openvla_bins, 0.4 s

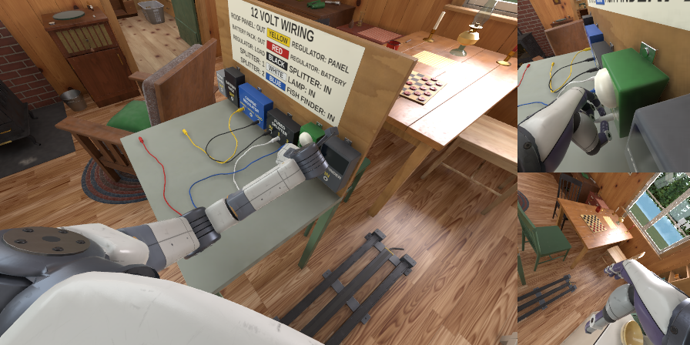R 601 -15 90, 0 64 77, 41 -70 58, 96, tips 15 -12 123, 21 106 124, 4 106 125, -13 107 122, -28 104 102. L 133 -33 736, 36 34 87, 64 59 -49, 2, tips 17 -34 106, 20 -57 108, 6 -46 62, -10 -43 56, -22 -42 51. Base. Head 24 50. Camera 620, 0 -64 -77

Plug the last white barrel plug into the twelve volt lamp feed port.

128 128 128 128 128 128 255 128 128 128 128 128 128 128 128 128 128 128 128 128 128 128 128 128 128 128 128 128 44 128 134 129 126 118 127 128 128 132 128 130 131 128 129 130 128 128 128 128 128
